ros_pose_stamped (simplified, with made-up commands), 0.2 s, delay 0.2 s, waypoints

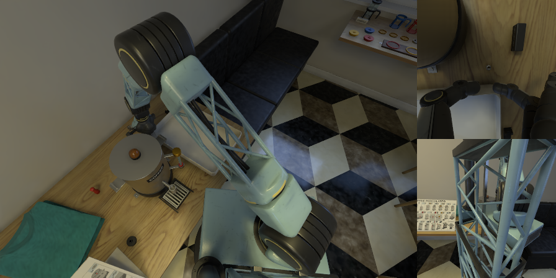R 490 576 62, -5 9 -99, 57 82 5, 23, tips 0 -24 158, 30 125 157, 0 22 160, -30 124 157. Base. Camera 7 210 925, 50 4 -86, 8 -100 0
pose: {position: {x: 0.4896, y: 0.5763, z: 0.0616}, orientation: {x: -0.300, y: -0.953, z: -0.035, w: 0.035}}
gripper: {position: 0.0232}
thumb: {thumb_x: 0.0000, thumb_y: -0.0242, thumb_z: 0.1583}
index: {index_x: 0.0303, index_y: 0.1248, index_z: 0.1570}
middle: {middle_x: 0.0000, middle_y: 0.0223, middle_z: 0.1603}
ring: {ring_x: -0.0303, ring_y: 0.1242, ring_z: 0.1572}
base: {forward: 0.0000, left: 0.0000, turn_left: 0.000}

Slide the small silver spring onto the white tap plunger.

pose: {position: {x: 0.4739, y: 0.5975, z: 0.0354}, orientation: {x: -0.259, y: -0.965, z: -0.033, w: 0.027}}
gripper: {position: 0.0237}
thumb: {thumb_x: 0.0000, thumb_y: -0.0249, thumb_z: 0.1587}
index: {index_x: 0.0303, index_y: 0.1248, index_z: 0.1571}
middle: {middle_x: 0.0000, middle_y: 0.0222, middle_z: 0.1606}
ring: {ring_x: -0.0303, ring_y: 0.1237, ring_z: 0.1577}
